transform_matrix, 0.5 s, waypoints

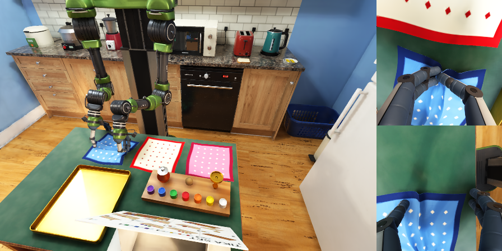R 447 -83 817, -4 0 -100, -99 10 4, 117, tips 0 -68 145, 12 67 147, -12 66 147. L 520 90 814, -1 0 -100, 100 1 -1, 0, tips 0 4 141, 12 -6 144, -12 -8 144. Base. Camera 1140 531 1534, -77 -12 -63, -16 99 0
right matrix: -0.097 -0.995 -0.039 0.447 -0.995 0.097 0.001 -0.083 0.003 0.039 -0.999 0.817; gripper: 0.117; thumb: 0.000 -0.068 0.145; index: 0.012 0.067 0.147; middle: -0.012 0.066 0.147
left matrix: -0.005 1.000 -0.006 0.520 1.000 0.005 0.002 0.090 0.003 -0.006 -1.000 0.814; gripper: 0.000; thumb: 0.000 0.004 0.141; index: 0.012 -0.006 0.144; middle: -0.012 -0.008 0.144
base: 0.000 0.000 0.000

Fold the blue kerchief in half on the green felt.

right matrix: -0.096 -0.994 -0.053 0.438 -0.995 0.097 0.001 -0.082 0.004 0.052 -0.999 0.816; gripper: 0.101; thumb: 0.000 -0.062 0.147; index: 0.012 0.066 0.147
left matrix: -0.005 1.000 -0.006 0.520 1.000 0.005 0.002 0.091 0.002 -0.006 -1.000 0.814; thumb: 0.000 -0.012 0.132; index: 0.012 0.007 0.138; middle: -0.012 0.007 0.137
